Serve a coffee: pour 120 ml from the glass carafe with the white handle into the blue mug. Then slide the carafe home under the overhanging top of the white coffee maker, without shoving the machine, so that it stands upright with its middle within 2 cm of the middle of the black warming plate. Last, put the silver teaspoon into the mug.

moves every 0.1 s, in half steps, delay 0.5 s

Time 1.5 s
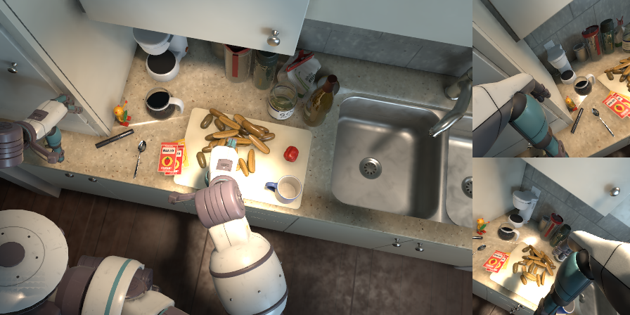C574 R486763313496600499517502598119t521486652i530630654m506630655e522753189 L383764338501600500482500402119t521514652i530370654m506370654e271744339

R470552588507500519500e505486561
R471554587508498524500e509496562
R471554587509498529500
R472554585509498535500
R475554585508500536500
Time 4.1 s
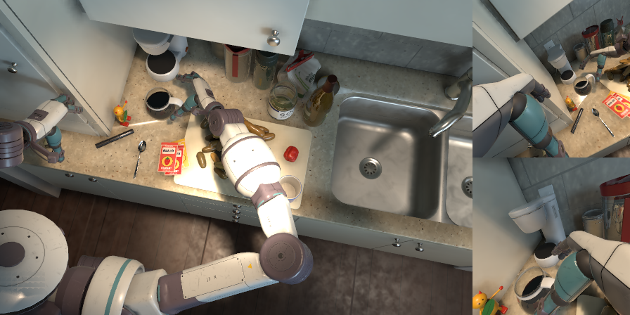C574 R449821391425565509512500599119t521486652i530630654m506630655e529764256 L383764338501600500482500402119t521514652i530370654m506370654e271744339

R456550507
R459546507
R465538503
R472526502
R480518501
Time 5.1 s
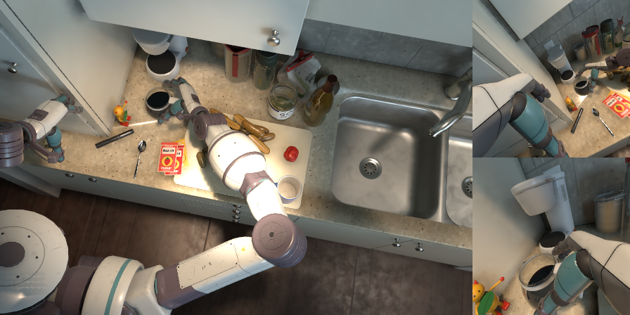C574 R435835393425565509512500599119t521486652i530630654m506630655e524761268 L383764338501600500482500402119t521514652i530370654m506370654e271744339

Rt500502501i500498501m500497500
Rt500506501i500494501m500494500
Rt500509501i500491501m500491500
Rt500506501i500490500m500489500
Rt500501501i500496500m500495500
Ri500496500m500495500
Rt500511502i500497501m500499500
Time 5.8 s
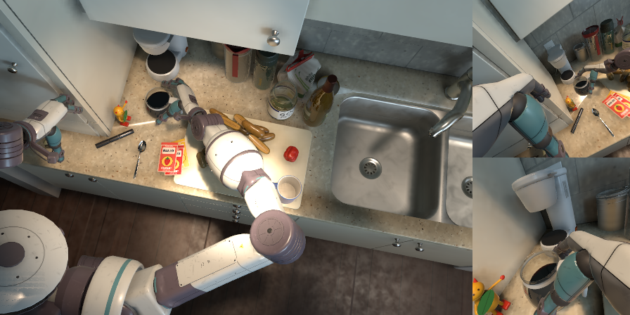C574 R434836393425565509512500599119t521487652i530628654m506629654e524761269 L383764338501600500482500402119t521514652i530370654m506370654e271744339

Rt501522502i500490501m500496500
Rt501532501i500483501m500493500
Rt501530501i499480502m500492500
Rt501528501m500491500
Rt502526501i499481501m500492500
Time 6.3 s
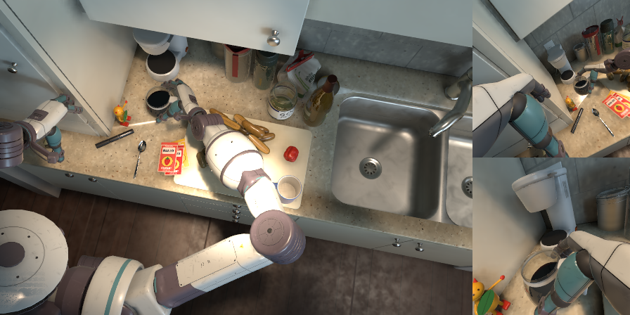C574 R434836393425565510512500599106t521491653i530618655m506618654e524761269 L383764338501600500482500402119t521514652i530370654m506370654e271744339

R500494500t502524501i499482501
R500484500
R501464499t502523501i499484501m500493500
R504438498t503522502i500485501m501494500
R518418495t503521502i500486501m501495500
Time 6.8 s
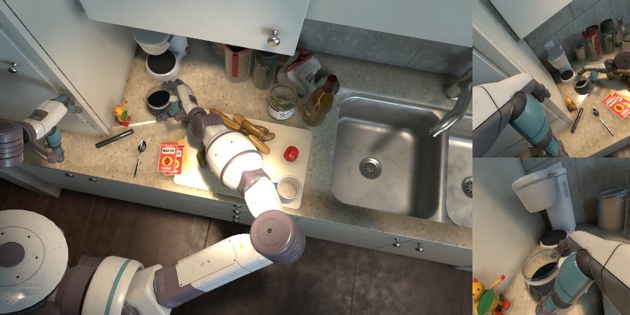C574 R434836393425565510512499599100t520497654i530618655m506617654e524761269 L383764338501600500482500402119t521514652i530370654m506370654e271744339

R545412489t503520502i500487501
R575424481t502519502e526514435
R598446477t502518502i499488501m500496500e535536427
R608462475
R612472474
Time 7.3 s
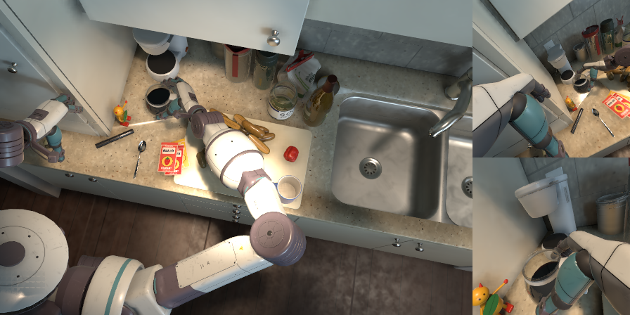C574 R435828393425565510512500599100t520496653i530618655m505617655e524757265 L383764338501600500482500402119t521514652i530370654m506370654e271744339

R610474472
R610476472
R609476474499500499500
R609476471
R607478464
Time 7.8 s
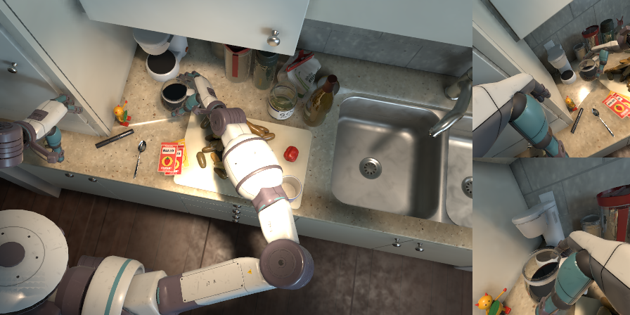C574 R456813388425565510513500599101t521496653i529618655m505617655e532766247 L383764338501600500482500402119t521514652i530370654m506370654e271744339

R603480453500502497500
R597482442498506496500
R589486430498506493500
R585490423497508492500
R583492419497508492500
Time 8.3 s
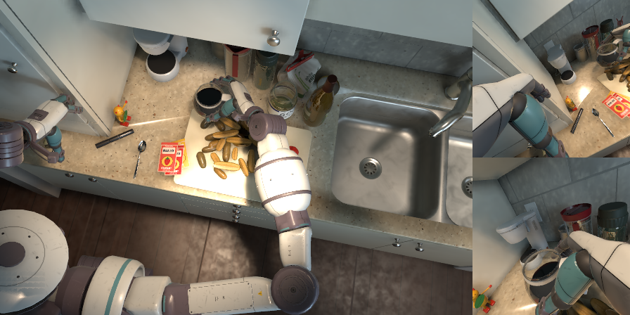C574 R485807380425565510513500599101t521496653i529618655m505617655e537778234 L383764338501600500482500402119t521514652i530370654m506370654e271744339

R580490416497508492500
R580492416498508490500
R577492416497508489500
R577492416495508490500
R577492416495508490500
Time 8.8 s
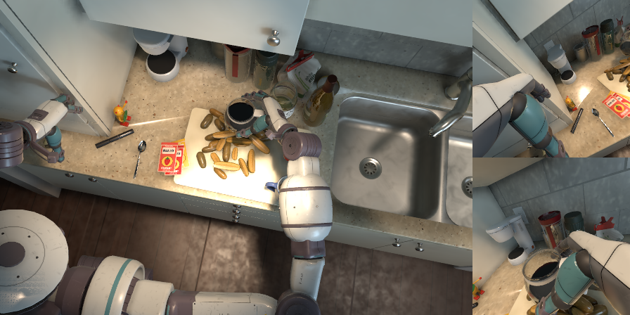C574 R509805364428569513519501598101t521496653i529618655m505617655e540796218 L383764338501600500482500402119t521514652i530370654m506370654e271744339

R580492416497506492500
R580492416498506490500
R580492416497508489500e491536484
R579490417495508490500e490528481
R577490416495508490500e494518486
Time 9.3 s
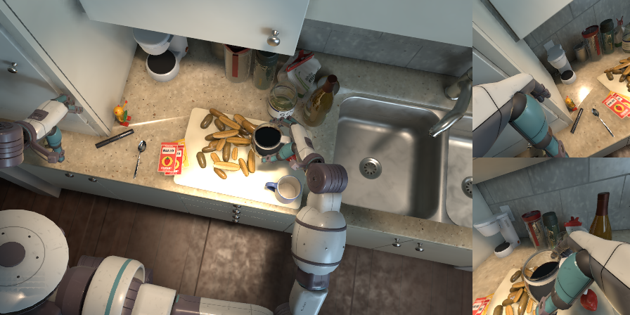C574 R530804342435574517527501596101t521496653i529618655m505617655e538820208 L383764338501600500482500402119t521514652i530370654m506370654e271744339

R575490419495508490500
R568492427495508490500
R557492441497506492500
R539492459
R521494479498502496500
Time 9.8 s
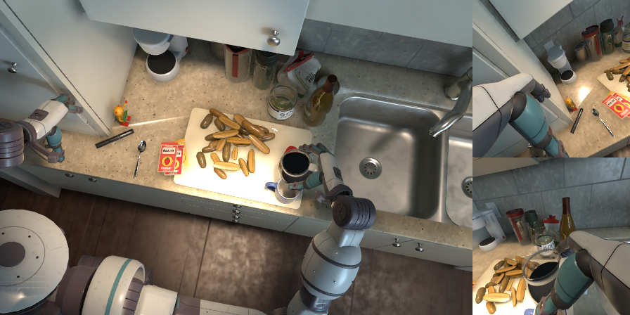C574 R550803321442579521534500594101t521496653i529618655m505617655e535831203 L383764338501600500482500402119t521514652i530370654m506370654e271744339

R508494491
hold
hold
hold
hold
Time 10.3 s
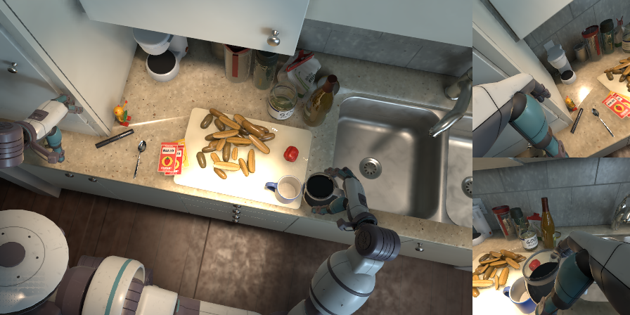C574 R565802306447582522539500592101t521496653i529618655m505617655e534834202 L383764338501600500482500402119t521514652i530370654m506370654e271744339

hold
hold
R499496501
hold
hold
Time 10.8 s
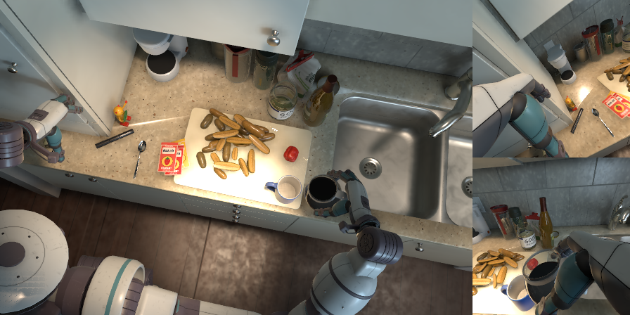C574 R566802305448583522540500592101t521496653i529618655m505617655e534834202 L383764338501600500482500402119t521514652i530370654m506370654e271744339

hold
R499500499498498496500
R497504500495496490500
R495510503492496482500
R495514506490494475500
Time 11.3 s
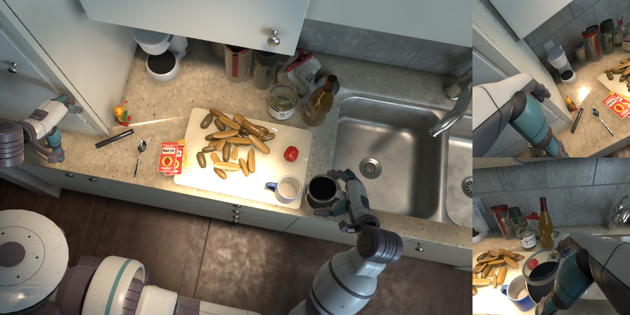C574 R566802305448583522540500592101t521496653i529618655m505617655e534834202 L383764338501600500482500402119t521514652i530370654m506370654e271744339

R492518506490492469500
R492520506490490467500
R490518505488492465500
R489512506487494467500
R485502505487496467500
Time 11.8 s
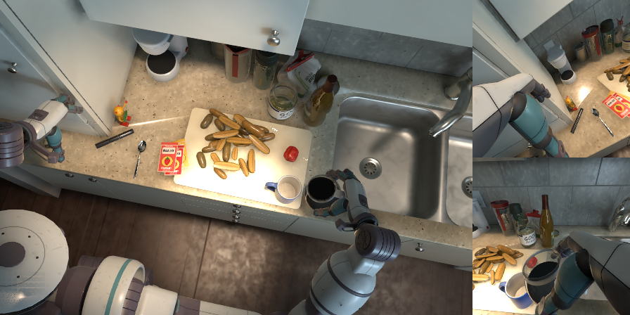C574 R565804306455588518537500593101t521496653i529618655m505617655e535833202 L383764338501600500482500402119t521514652i530370654m506370654e271744339

R481496507488496465500
R479490505489498464500
R479490505490500467500
R485490505491500471500t500517502m501496500
R490494505492500476500
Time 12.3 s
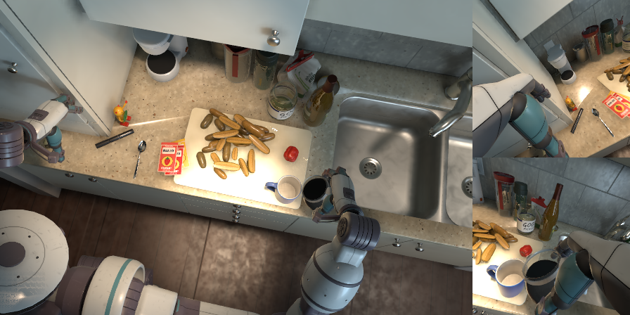C574 R564809307482598505531500595101t521496653i529618655m505617655e535831201 L383764338501600500482500402119t521514652i530370654m506370654e271744339

R493496502493500481500
R493498502493500481500
R494496500495500485500t499518502i499487502
R494496500497498489500
R497496500498500493500
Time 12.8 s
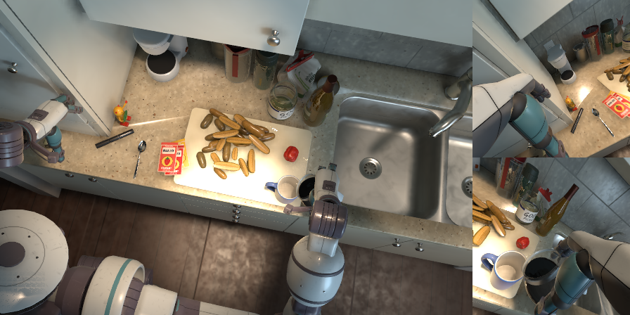C574 R561808308511599496530500595101t522496653i530618655m505617655e536828201 L383764338501600500482500402119t521514652i530370654m506370654e271744339

R497496500498500493500t499521501i499485501m501495500
R497496500498500493500t499523501i499484501m501494500
R497496500498500493500
R497496500497500495500
R496498502498500496500t500521502i499485501
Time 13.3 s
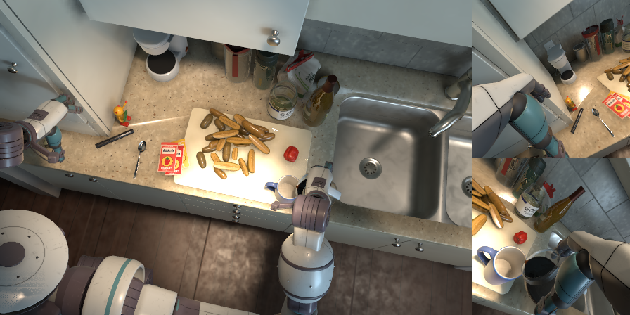C574 R561808308524597492530501595101t522496654i530618655m506617655e536827201 L383764338501600500482500402119t521514652i530370654m506370654e271744339

R496498502498500496500
R497496500500500494500t500520502i499486501m501495500
R497496500500500494500
R496496499498500496500t500520502
R497496500498500496500
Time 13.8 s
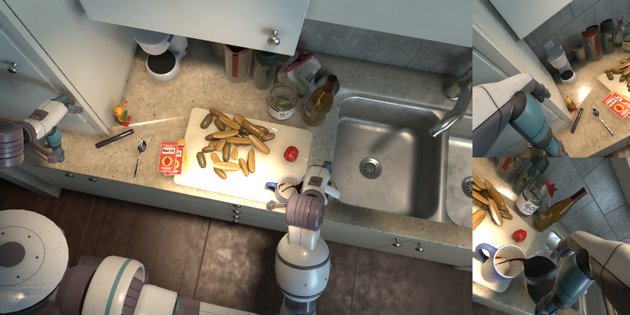C574 R561808308530595490530501595100t521497653i530618655m506617655e536826201 L383764338501600500482500402119t521514652i530370654m506370654e271744339

R497496500498500496500
R497498500498500496500
R497496500498500496500
R497496500498500496500
R497496500498500496500
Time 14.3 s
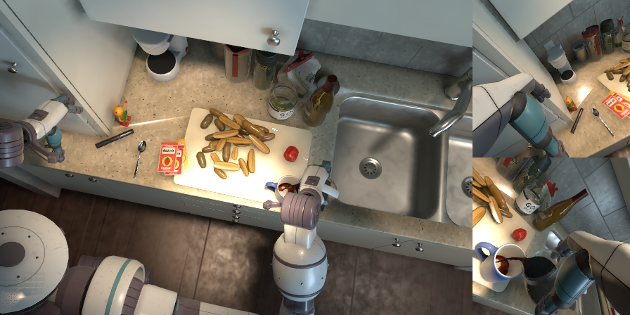C574 R560808308534594489530500595101t521496653i530618655m506617655e536826201 L383764338501600500482500402119t521514652i530370654m506370654e271744339

R497498500498500496500
R496496502500500494500
R496496502500500494500
R497496500498500496500
R497498500498500496500
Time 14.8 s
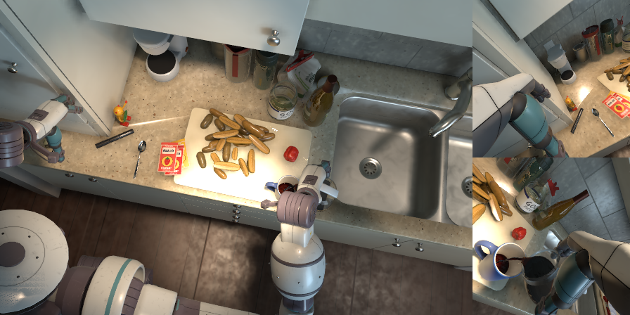C574 R560807308537592488530501595101t521496653i530618655m506617655e536826201 L383764338501600500482500402119t521514652i530370654m506370654e271744339

R497498500498500496500
R497496500498500496500
R497496500497500495500
hold
R496498502498500496500
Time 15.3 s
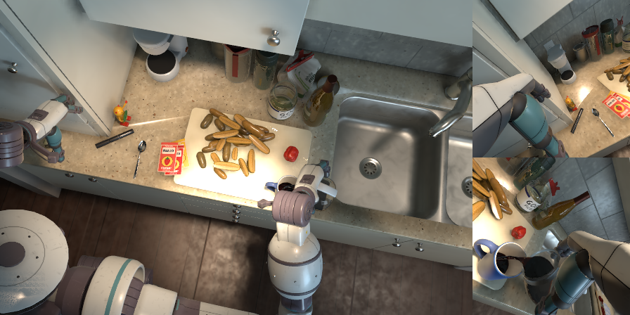C574 R560807308541590487530500595101t521496653i530618655m506617655e536825201 L383764338501600500482500402119t521514652i530370654m506370654e271744339

R496496502500500494500
R497496500500500494500
R497498500498500496500
R497498500
hold
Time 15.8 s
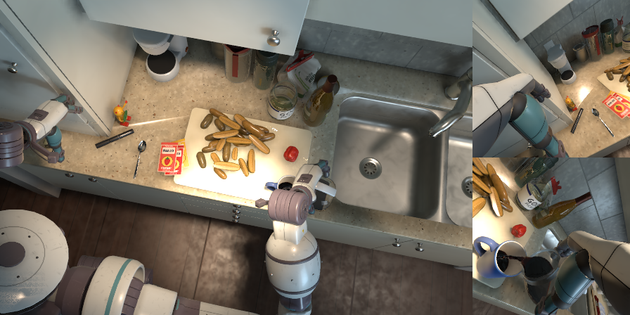C574 R559807308544589485530501595101t521496653i530618655m506617655e536825201 L383764338501600500482500402119t521514652i530370654m506370654e271744339

hold
hold
hold
hold
hold
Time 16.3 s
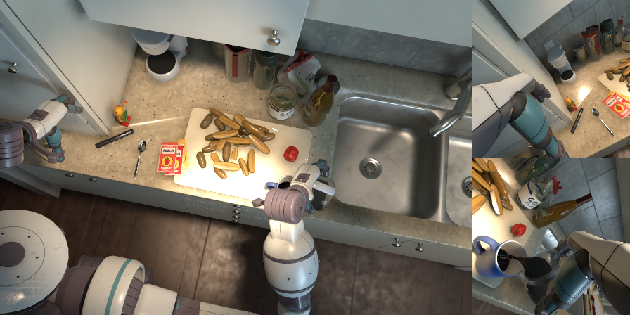C574 R559807308547587484530501595101t521496653i530618655m506617655e536824201 L383764338501600500482500402119t521514652i530370654m506370654e271744339

hold
hold
hold
hold
hold
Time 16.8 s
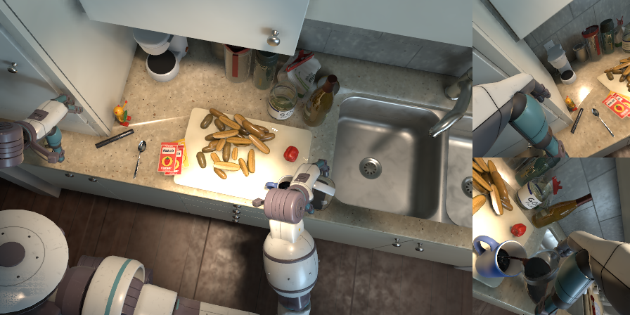C574 R559807308547587484530501595101t521496653i530618655m506617655e536824201 L383764338501600500482500402119t521514652i530370654m506370654e271744339

hold
R499498499500500497500
R497498500500500494500
R496498502498500493500
R495496503497500492500
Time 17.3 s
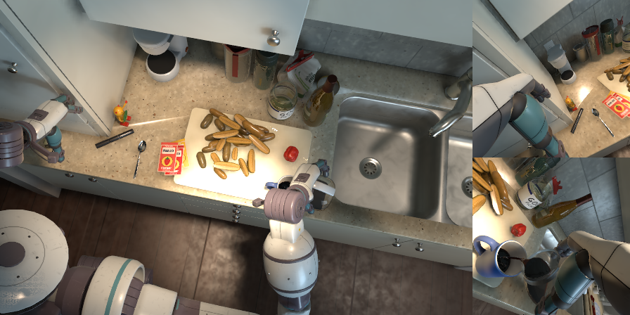C574 R559807308547587484530501595101t521496653i530618655m506617655e536824201 L383764338501600500482500402119t521514652i530370654m506370654e271744339

R493496502497500492500
R496498502498500493500e501492493
hold
R499498499
hold
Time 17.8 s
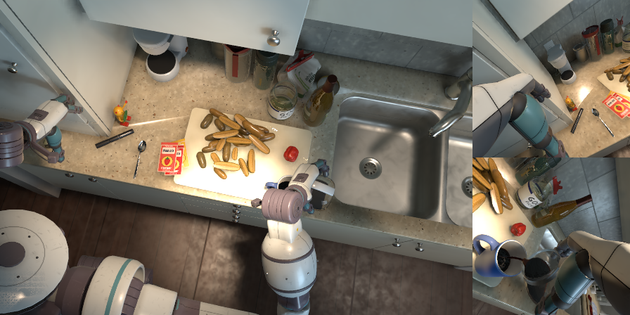C574 R559807309550585484530500595101t521496653i530618655m506617655e536824202 L383764338501600500482500402119t521514652i530370654m506370654e271744339

hold
R500498500
hold
hold
hold
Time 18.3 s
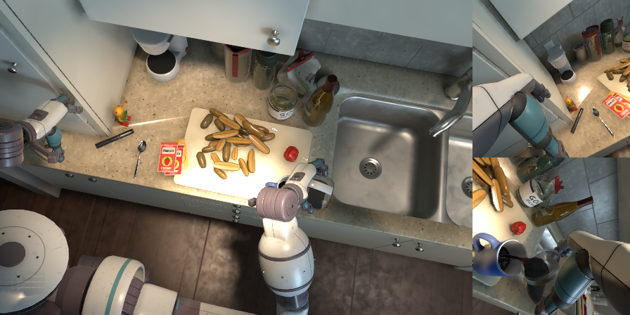C574 R558807309554583483530500595101t521496653i530618655m506617655e536823201 L383764338501600500482500402119t521514652i530370654m506370654e271745339

R499498499499500501500
Rt501520502m500495500
R500498500500500503500
R504498498503500508500
R508498497507500517500
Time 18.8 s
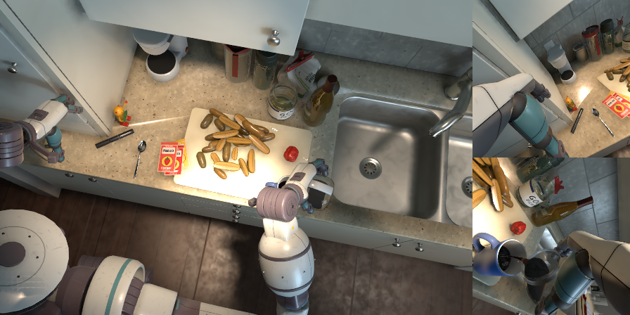C574 R558807309554583483530500595101t521496653i530618655m506617655e536823201 L383764338501600500482500402119t521514652i530370654m506370654e271745339

R512500495509500526500
R515500495510500533500
R515500495512500535500
R514500496512500535500
R511498497510500533500
